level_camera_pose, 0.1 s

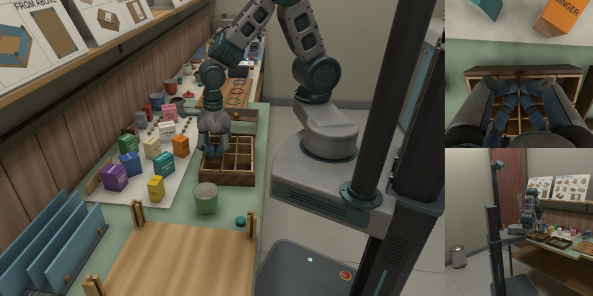R -38 539 830, 0 100 1, 77 0 63, 15, tips 0 -17 156, 16 0 157, 0 17 156, -17 0 157. Base. Camera 600, -1 54 84, 100 2 0
R491635457500600501577500563015t500500500i500500500m500500500r500500500 B500500500

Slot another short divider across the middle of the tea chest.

R491635457500600501577500563016t500499500i503500500m500501500r499500500
